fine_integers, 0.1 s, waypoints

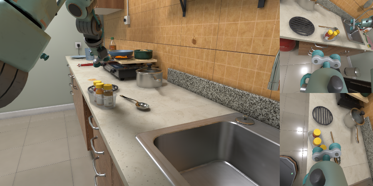R 601 -114 215, 61 18 -77, 73 -50 47, 40. L 601 206 220, 19 -78 -59, -84 -45 32, 40. Camera -101 -570 334, 88 36 -30, 37 -93 0
60061,-11378,21525,23800,14654,9737,4000,60064,20579,21966,20734,-10361,7597,4000

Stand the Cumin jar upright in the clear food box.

60065,-11366,24525,21972,13528,12716,4000,60051,20560,21986,20741,-10363,7601,4000
